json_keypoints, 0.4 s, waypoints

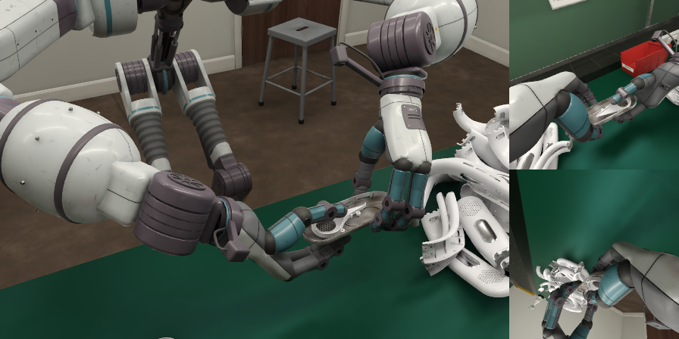R 868 -46 168, 0 100 10, 3 10 -100, 30, tips 21 33 153, 30 82 155, 6 85 154. L 869 17 182, 0 -31 -95, -99 14 -5, 47, tips 21 -23 153, 30 -92 155, 6 -89 155. Camera 1297 -396 655, -73 37 -58, 45 90 1
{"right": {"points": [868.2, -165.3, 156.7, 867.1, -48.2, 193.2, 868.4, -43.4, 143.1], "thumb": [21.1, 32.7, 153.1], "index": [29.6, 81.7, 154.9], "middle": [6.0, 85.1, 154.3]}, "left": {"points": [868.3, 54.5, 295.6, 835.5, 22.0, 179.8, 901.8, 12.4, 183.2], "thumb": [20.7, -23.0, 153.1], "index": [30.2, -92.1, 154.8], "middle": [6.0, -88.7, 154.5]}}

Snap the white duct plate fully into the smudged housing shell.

{"right": {"points": [868.1, -165.5, 156.7, 867.1, -47.8, 186.1, 868.1, -44.3, 150.1], "thumb": [21.2, 38.9, 153.1], "index": [29.6, 71.8, 154.9], "middle": [6.0, 77.2, 154.3]}, "left": {"points": [868.3, 54.3, 295.6, 842.8, 20.7, 180.3, 894.5, 13.2, 182.9], "thumb": [21.8, -26.6, 153.4], "index": [30.0, -88.4, 154.3], "middle": [6.4, -88.0, 153.8]}}
